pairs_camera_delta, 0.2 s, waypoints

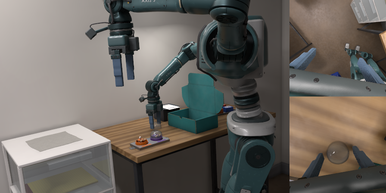R 59 150 1702, 8 98 20, 45 -22 86, 76. L -55 -51 887, 8 98 19, 20 -20 96, 110. Base. Camera 501, -8 -98 -19

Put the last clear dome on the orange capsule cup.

R: position x=+1 y=+8 z=+2 rotation rx=-0.1 ry=-0.3 rz=+0.1 | L: position x=+0 y=+0 z=+0 | base forward=+0 left=+0 turn_left=+0.0
